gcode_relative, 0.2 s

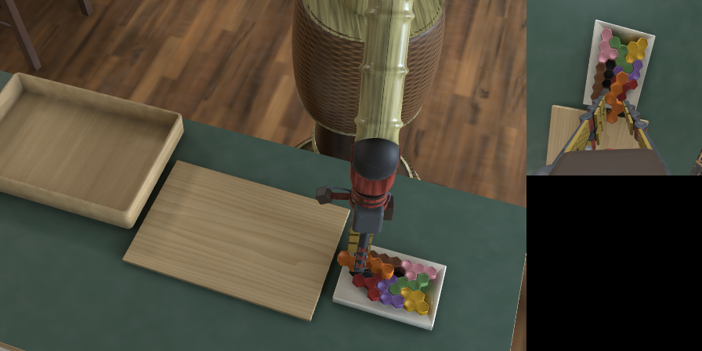R 670 -105 88, 8 -2 -100, 99 -13 8, 34. Camera 1428 -314 1350, -61 2 -80, 5 100 -1

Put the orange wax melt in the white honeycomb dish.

G91 G1 X1.5 Y18.3 Z-5.9 A0.3 B3.1 C10.4 S26.4
